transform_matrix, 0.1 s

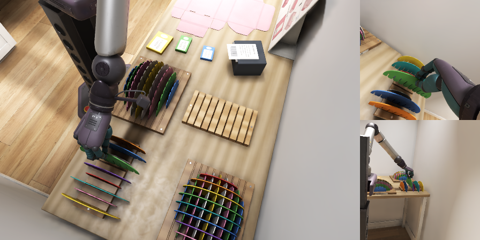R 501 -402 134, 4 -18 -98, 22 -96 18, 0, tips 15 42 124, 24 54 125, 6 54 125, -9 41 58, -21 41 53. Base. Camera 778 -460 754, -23 38 -90, 82 57 3
matrix: 0.975 0.218 0.040 0.501 0.222 -0.959 -0.176 -0.402 0.000 0.180 -0.984 0.134; gripper: 0.000; thumb: 0.015 0.042 0.124; index: 0.024 0.054 0.125; middle: 0.006 0.054 0.125; ring: -0.009 0.041 0.058; little: -0.021 0.041 0.053
base: 0.000 0.000 0.000

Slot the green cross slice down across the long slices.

matrix: 0.975 0.219 0.039 0.495 0.223 -0.959 -0.175 -0.379 -0.001 0.179 -0.984 0.201; thumb: 0.017 0.058 0.118; index: 0.022 0.046 0.122; middle: 0.005 0.045 0.121; ring: -0.010 0.042 0.057; little: -0.021 0.041 0.051
